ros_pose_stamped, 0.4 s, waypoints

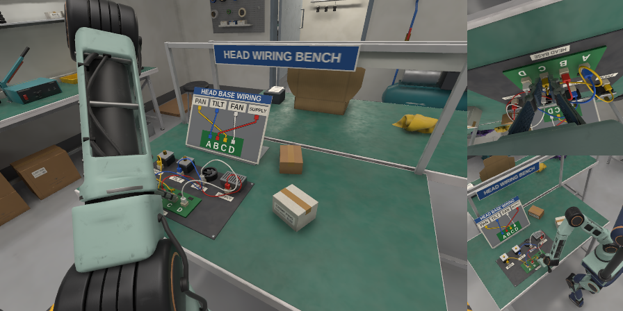R 362 361 849, 58 0 -81, -2 100 -2, 17. Base. Camera -6 -178 1408, 69 46 -56, 51 -86 -8
pose: {position: {x: 0.3625, y: 0.3606, z: 0.8489}, orientation: {x: -0.013, y: 0.952, z: -0.004, w: 0.307}}
gripper: {position: 0.0167}
base: {forward: 0.0000, left: 0.0000, turn_left: 0.000}

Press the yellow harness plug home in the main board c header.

pose: {position: {x: 0.3649, y: 0.3600, z: 0.8477}, orientation: {x: -0.012, y: 0.967, z: -0.004, w: 0.254}}
gripper: {position: 0.0000}
base: {forward: -0.0001, left: -0.0001, turn_left: 0.000}
